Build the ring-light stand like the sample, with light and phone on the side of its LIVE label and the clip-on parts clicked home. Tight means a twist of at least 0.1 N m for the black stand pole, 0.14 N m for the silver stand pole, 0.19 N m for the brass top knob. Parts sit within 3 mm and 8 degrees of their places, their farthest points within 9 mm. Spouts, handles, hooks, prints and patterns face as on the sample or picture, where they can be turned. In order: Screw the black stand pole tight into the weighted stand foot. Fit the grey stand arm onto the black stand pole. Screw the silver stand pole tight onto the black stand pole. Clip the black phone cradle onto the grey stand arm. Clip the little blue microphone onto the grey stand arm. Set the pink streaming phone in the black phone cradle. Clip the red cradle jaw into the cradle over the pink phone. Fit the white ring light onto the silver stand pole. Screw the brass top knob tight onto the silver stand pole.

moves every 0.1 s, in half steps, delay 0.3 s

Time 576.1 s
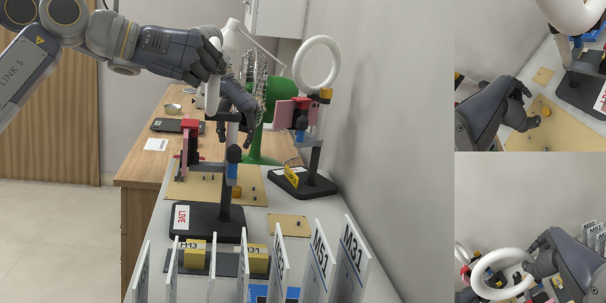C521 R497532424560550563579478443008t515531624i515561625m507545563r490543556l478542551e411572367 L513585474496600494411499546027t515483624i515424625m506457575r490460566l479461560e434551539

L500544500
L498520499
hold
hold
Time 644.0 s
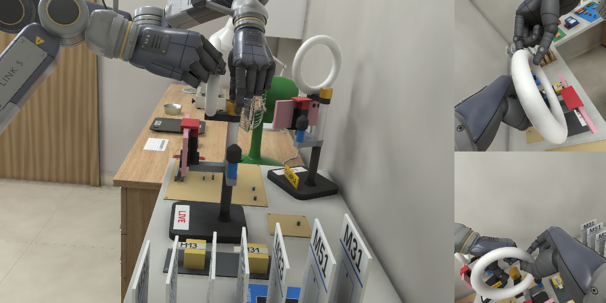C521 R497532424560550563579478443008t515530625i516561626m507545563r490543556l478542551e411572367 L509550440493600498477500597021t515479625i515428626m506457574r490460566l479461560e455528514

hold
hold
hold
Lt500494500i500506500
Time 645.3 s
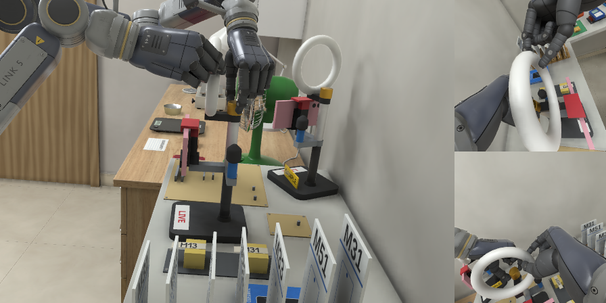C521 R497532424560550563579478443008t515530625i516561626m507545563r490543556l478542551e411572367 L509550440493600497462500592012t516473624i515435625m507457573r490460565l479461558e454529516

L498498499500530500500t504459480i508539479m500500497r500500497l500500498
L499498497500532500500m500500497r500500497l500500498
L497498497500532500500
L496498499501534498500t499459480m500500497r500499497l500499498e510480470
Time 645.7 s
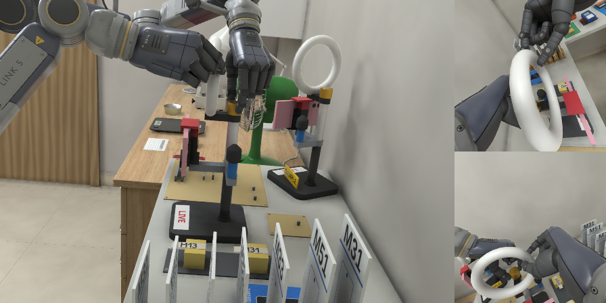C521 R497532424560550563579478443008t515530625i516561626m507545563r490543556l478542551e411572367 L509550440493600498474500596010t519471624i515435625m507456569r491460561l479461555e455529514

L496498499500534500500
L496498499500534500500t495460480m500500497l500499498
L496498499500534500500r499499499
L499498497503532499500
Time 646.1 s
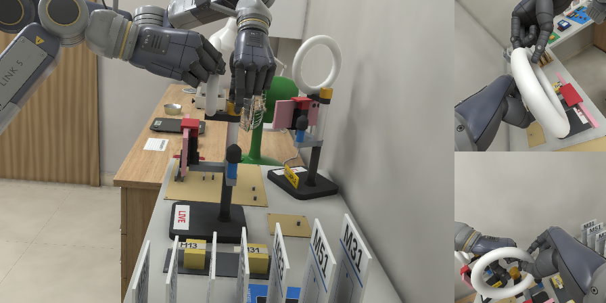C521 R497532424559550563579478443008t515530625i516561625m507545563r490543556l478542551e411572367 L509550440493600499498501600010t523471624i515435625m507456566r491460558l479460553e457525508

L499498497503526499500t492461481i508540478m500499499r499499499l500499499
hold
Lt489461481m500499499r500498499
hold
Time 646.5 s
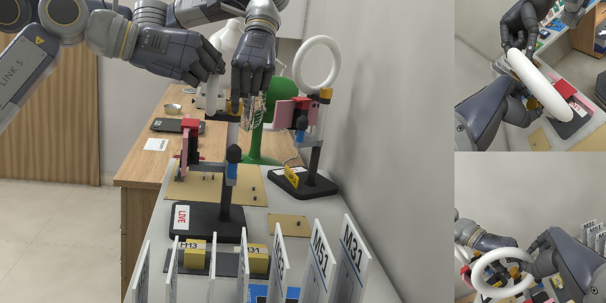C521 R497532424559550563579478443008t516530625i516561625m507545563r490543556l478542551e411572367 L509550440493600501520501598009t526470624i515436625m507456564r490459557l478459551e458522499

L496496499t488461481
hold
Lt488461480i508540477
hold
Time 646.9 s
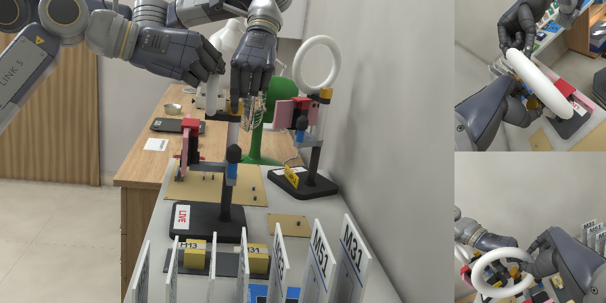C521 R497532424559550563579478443008t516529625i516561625m507545563r490543556l478542551e411572367 L509550440493600501521501598010t525470624i515436625m507455563r490457556l478458551e458522499

Lt488461480i508541477
hold
L496498499t487461480
hold
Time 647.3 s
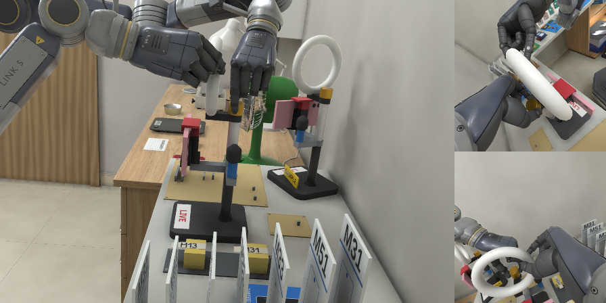C521 R497532424559550563579478443009t516529625i516560625m507545563r490543556l478542551e411572367 L509550440493600501521500598010t523470624i515435625m507455563r490457556l478458551e458521499

hold
Lt496478492i505525490
Lt501498500i501503500
Lt502501500i499499500
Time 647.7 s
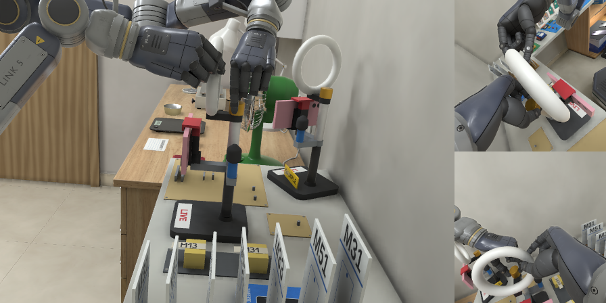C521 R497532424560550563579478443009t516529625i516560625m507545563r490543556l478542551e411572367 L509550440493600501521500598010t519470624i515435625m507455563r490457556l478458551e458521499

Lt500502500i498497500
Lt499502499i499496499
Rt499514496i501490497 Lt497507500i499493500m500501502r500501502l500501501
Lt494509500i499493500m500501506r500502504l500501504
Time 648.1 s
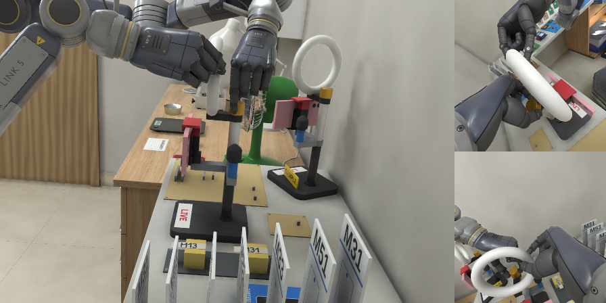C521 R497533424560550563579478443009t516529625i516560625m507545563r490543556l478542551e411572367 L509550440493600501521500598014t523474624i515434625m507455563r490457556l478458551e458521499

L496498499t492508500m500502507r500501503l500501503
Lt495502500i500498500m499501507r500501506l501501505
Lt498499500m499500505l500500503
Lm500499504r500501505l500500503
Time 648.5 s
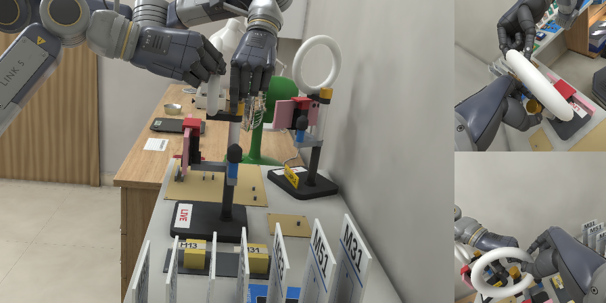C521 R497532424559550563579478443009t516529625i515561626m507545563r490543556l478542551e411572367 L509550440493600501521500598026t517482624i515426625m507457568r490459559l478459554e458521499

Lr500500502
Lr500500502l501500501
Ll501500501
hold
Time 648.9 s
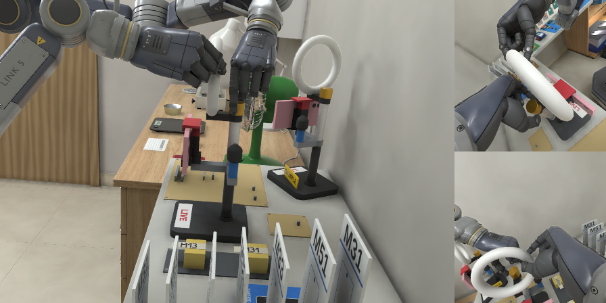C521 R497532424560550563579478443009t516529625i515561626m507545563r490543556l478542551e411572367 L509550440493600501521500598025t515481624i515425625m507456574r490460565l478460558e458521499

Ll500501501
hold
L494498498
hold
Ll501500501
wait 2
R494498498500502500500
R492498499500504500500
hold
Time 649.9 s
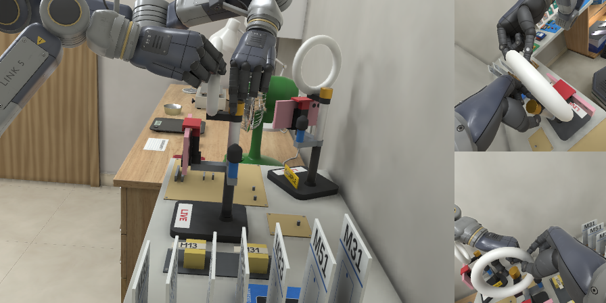C521 R497532424560550563579478443008t516529625i515561626m507545563r490543556l478542551e411572367 L509550440493600501521500598025t515481624i515425625m507456574r490460566l479461560e458521499

hold
hold
R497498497
hold
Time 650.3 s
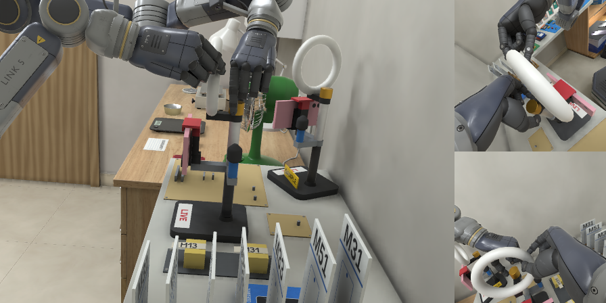C521 R497532424561550562578478441008t516530625i515561626m507545563r490543556l478542551e411572367 L509550440493600501521500598025t515481624i515425625m507456574r490460566l479461560e458521499

hold
R498498495
R498498495500498500500
R498498495
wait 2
R495498496t499514495
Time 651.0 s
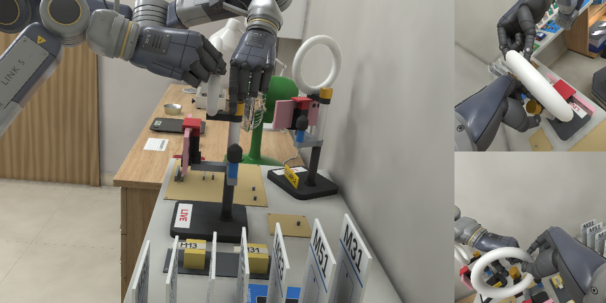C521 R497532424560550563579478442008t516530625i515561626m507545563r490543556l478542551e411572367 L509550440493600501521500598025t515481624i515425625m507456574r490460566l479461560e458521499

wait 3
R493498497500502500500
R492498499501506498500
R491498501501506498500
R491498501500506500500
R491498501500506500500
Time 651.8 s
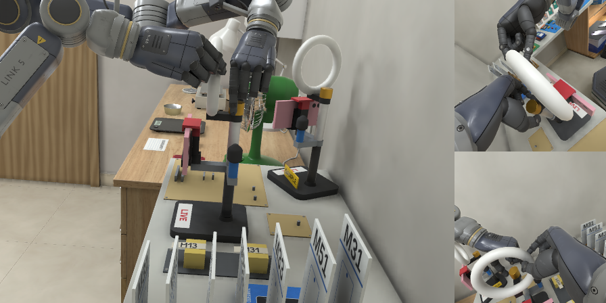C521 R497532424561550562578478441008t515530624i515561626m507545563r490543556l478542551e411572368 L509550440493600501521500598025t515481624i515425625m507456574r490460566l479461560e458521499

R489498500500504500500
R491498501
hold
Rt500512497i502487496
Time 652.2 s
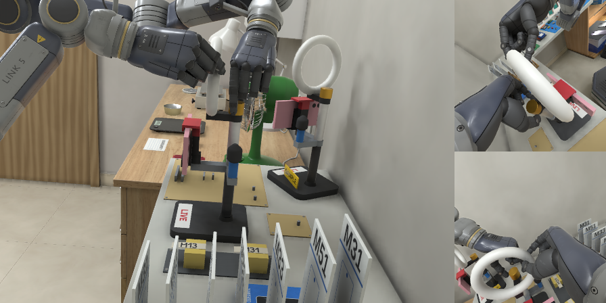C521 R496532425564549559575478437008t515531624i515562626m507545563r490543556l478542551e412572369 L509550440493600501521500598025t515481624i515425625m507456574r490460566l479461560e458521499

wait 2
R492498499500502500500
R491498501500504500500
R490498503500504500500
R490498503500504500500
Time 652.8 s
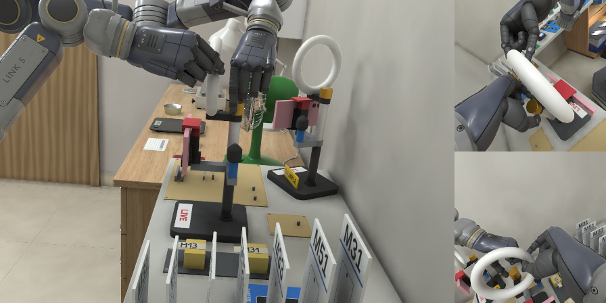C521 R496532425564549558574478437008t515531624i515562626m507545563r490543556l478542551e412572370 L509550440493600501521500598025t515481624i515425625m507456574r490460566l479461560e458521499

R491498501
hold
hold
R496498499500500500500
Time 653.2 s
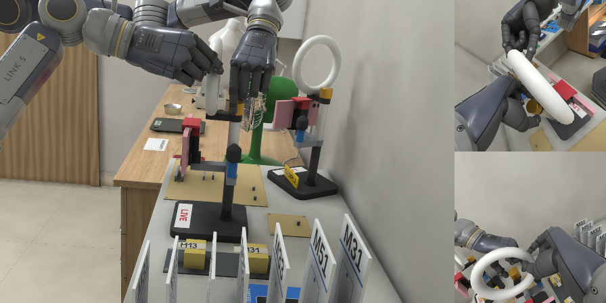C521 R496532425566549556572478434008t515531624i515562626m507545563r490543556l478542551e413572371 L509550440493600501521500598025t515481624i515425625m507456574r490460566l479461560e458521499

hold
hold
hold
Rt500507498i501492498
Rt500501500i500499500
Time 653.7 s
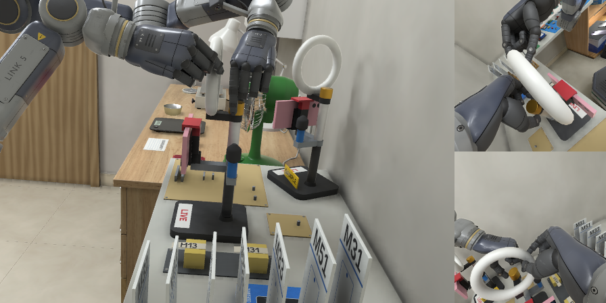C521 R496532425567549556572478434009t515530624i515563626m507545563r490543556l478542551e413572371 L509550440493600501521500598025t515481624i515425625m507456574r490460566l479461560e458521499

Rt500499500i500501500
Rt500498500i500502500
Rt500497500i500503500
Rt500494500i500507499m500500502r500499501l500499501
Rt500491500i500510499m500501504r500499502l500500503 L496500500
Rt500493500m499500506r500498506l500499503
Ri500504500m499500506r500499504l501498506
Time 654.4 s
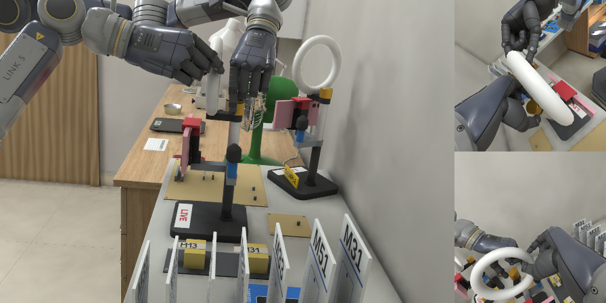C521 R495532425567549556572478434014t515527624i515567626m507545563r490543556l478541551e413572371 L509550439493600501521500598025t515481624i515425625m507456574r490460566l479461560e458521499

Rm500499505r500499506
R494496498i500499500m500499504r500499505l500500503 L496494499t500498500i501502500
R484490491i500499500m500500502r500499503l500500502 L496482499t500493499i501506499m500500499r500500499l500500499
R476484484m500499503r500500502 L497470501500498500500t500498500i500501500m499500500r500501500
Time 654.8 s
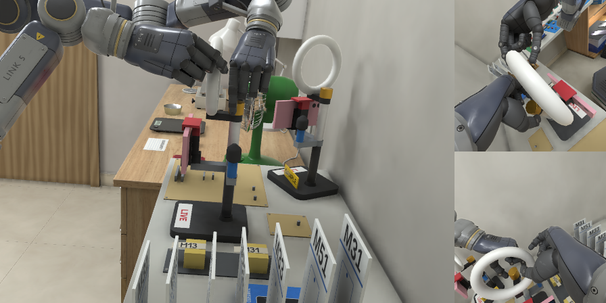C521 R495532425566549556572478434025t515520624i515575625m506545570r490541562l478539557e413572371 L509550440493600501521500598025t515481624i515425625m507456574r490460566l479461560e458522499

R472480478m500500501 L500462506500494500500t500501500r500501500l500501500
R472470472m500499501 L503456520500488500500m500500501r500500501l500500501
R475456460 L509448549500478500500i500499500
R476446445 L511446569500472500500i500499500
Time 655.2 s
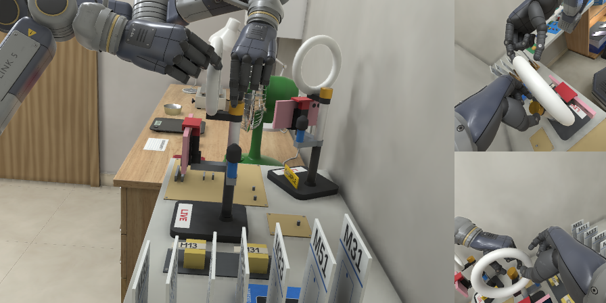C521 R491530422566549556572478434024t515520624i515574625m506544574r490540566l478539559e412572370 L509544440493600501519500598022t515479624i515427625m506456574r490460566l479461559e458518499

R473446431e507472460 L509446581500470500500
R471450422e500474452 L501448584500470500500
R469456417 L493448583500472500500e478482567
R469468425 L486450583500472500500
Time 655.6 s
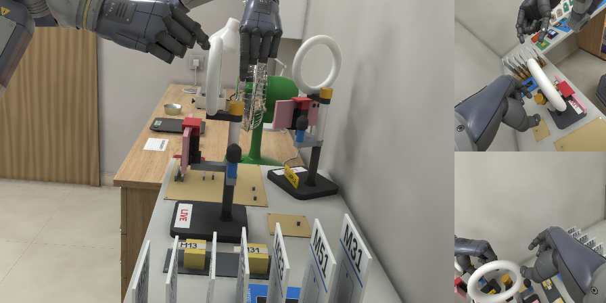C521 R486519410566549556572478434024t515520624i515574625m506543574r490540566l478539559e414567364 L512533454493600500500500600024t515480624i515426625m506456575r490460567l479461560e456515509

R478490446 L481454585500470500500
R488502470 L475456585500470500500
L467458584500470500500
R496502499 L461464581499470502500e459492565
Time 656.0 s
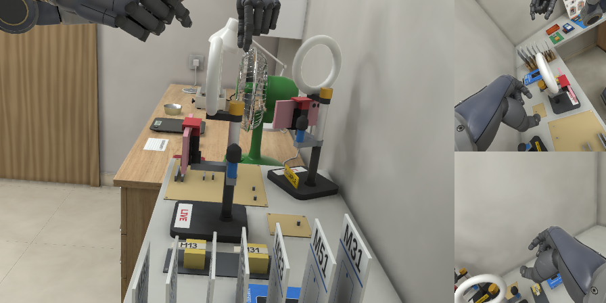C521 R481513395566549556572478434024t515520624i515574625m506543574r490540566l478539559e411565356 L510522472493600498477501597024t515480624i515426625m506456575r490460567l479461560e451512524

L456472573499470502500
L459484555502472501500
R498498499 L472498532502480501500
L487506512500488500500
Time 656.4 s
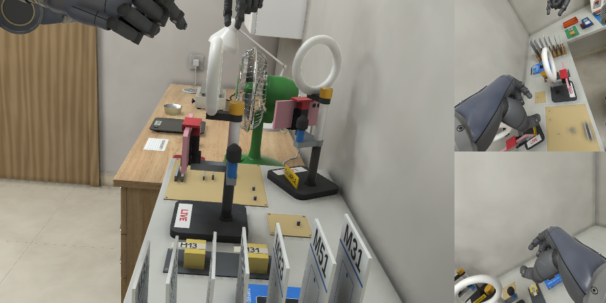C521 R480514394566549556572478434024t515520624i515574625m506543574r490540566l478539559e410566355 L503514490494600496455501589024t515480624i515426625m506456575r490460567l479461560e441511540

hold
hold
hold
hold
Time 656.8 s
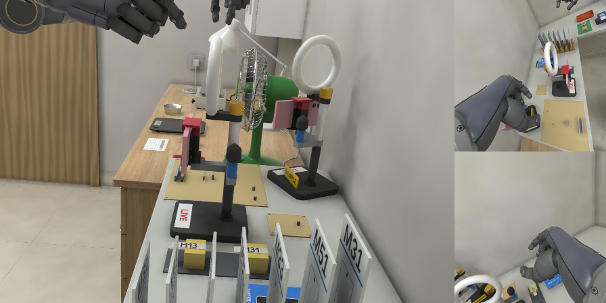C521 R480513394566550556572478434024t515520624i515574625m506543574r490540566l478539559e410566355 L499515495494600496446501584024t515480624i515426625m506456575r490460567l479461560e437513545

hold
L496498499
hold
R496498499
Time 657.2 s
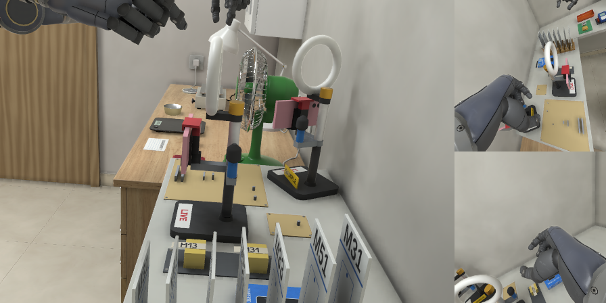C521 R480513394566550556572478434024t515520624i515574625m506543574r490540566l478539559e410566355 L499515495494600496446500584024t515480624i515426625m506456575r490460567l479461560e437513545

hold
hold
R496500499
hold
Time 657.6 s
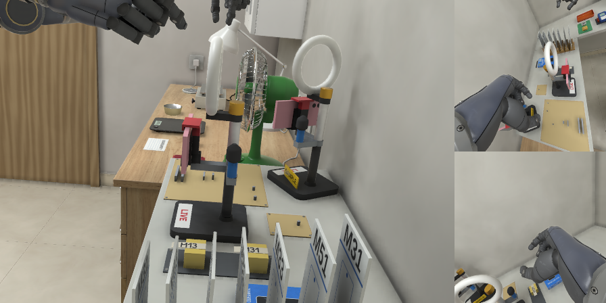C521 R480513394566550556572478434024t515520624i515574625m506543574r490540566l478539559e410566355 L499515495494600496446500584024t515480624i515426625m506456575r490460567l479461560e437513545

hold
hold
hold
hold
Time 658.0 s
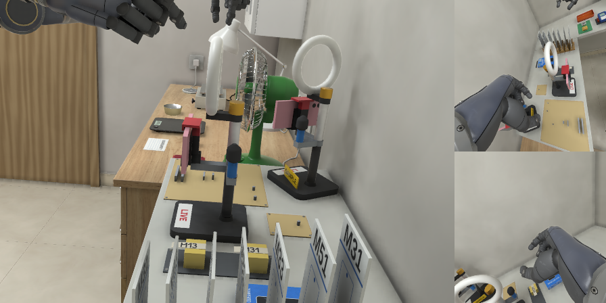C521 R480513394566550556572478434024t515520624i515574625m506543574r490540566l478539559e410566355 L499515495494600496446500584024t515480624i515426625m506456575r490460567l479461560e437513545

done
